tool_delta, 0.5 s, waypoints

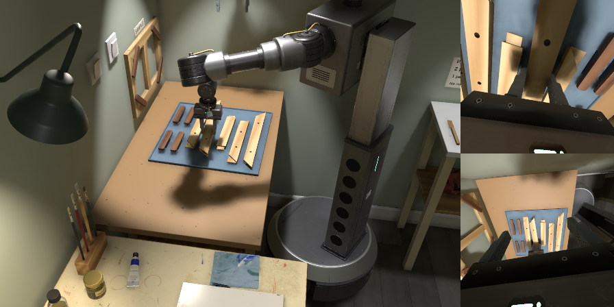R 14 711 1898, 0 100 0, 100 0 -2, 110. L -84 1098 1545, 0 100 0, -99 0 12, 39. Base. Camera 1163, 0 62 79, 100 -1 0

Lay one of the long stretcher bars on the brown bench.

R499500500 L584475488501500434491 B500500500
